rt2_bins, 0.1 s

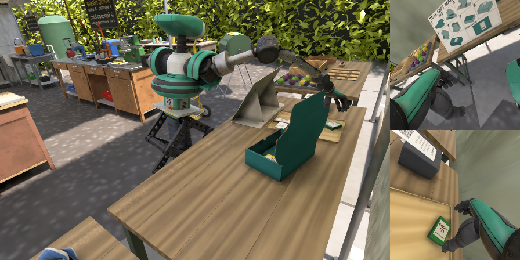R 537 -658 87, -5 -22 -97, 97 -24 0, 91, tips 15 -6 124, 21 100 125, 4 100 126, -13 101 122, -28 100 105. L 408 240 144, -1 0 -100, -50 86 0, 62, tips 15 -9 124, 21 -85 125, 4 -85 125, -13 -86 122, -27 -88 109. Base. Camera -696 -1080 618, 52 72 -46, 78 -63 -9

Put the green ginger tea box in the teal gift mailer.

0 128 128 118 128 128 126 27 128 128 128 128 128 128 128 128 128 128 128 128 128 128 128 128 128 128 128 128 128 90 128 128 128 128 128 128 128 128 128 128 128 128 128 128 128 128 128 128
